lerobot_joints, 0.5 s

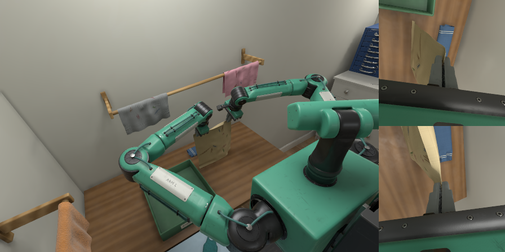R joints 106 34 -93 106 81 -84 -17, 623 -111 1079, 42 1 -91, 91 0 42, 2. L joints 106 32 -93 106 80 -85 -16, 621 98 1077, 42 0 -91, 91 -1 42, 2. Torso joints 597. Base. Camera -105 431 1730, 74 -30 -60, -46 -88 -13
{"right_j1.pos": 106.3, "right_j2.pos": 34.1, "right_j3.pos": -93.2, "right_j4.pos": 106.4, "right_j5.pos": 80.8, "right_j6.pos": -84.0, "right_j7.pos": -17.2, "right_grip.pos": 2, "left_j1.pos": 105.9, "left_j2.pos": 32.4, "left_j3.pos": -92.8, "left_j4.pos": 106.1, "left_j5.pos": 80.3, "left_j6.pos": -84.8, "left_j7.pos": -16.0, "left_grip.pos": 2, "t1.pos": 597.3, "forward.pos": 0.0, "left.pos": 0.0, "turn_left.pos": 0.0}

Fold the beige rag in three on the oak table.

{"right_j1.pos": 105.8, "right_j2.pos": 32.8, "right_j3.pos": -93.0, "right_j4.pos": 101.8, "right_j5.pos": 80.1, "right_j6.pos": -83.1, "right_j7.pos": -20.3, "right_grip.pos": 3, "left_j1.pos": 106.0, "left_j2.pos": 30.9, "left_j3.pos": -93.6, "left_j4.pos": 101.5, "left_j5.pos": 80.0, "left_j6.pos": -83.4, "left_j7.pos": -19.0, "left_grip.pos": 4, "t1.pos": 597.5, "forward.pos": 0.0, "left.pos": 0.0, "turn_left.pos": 0.0}
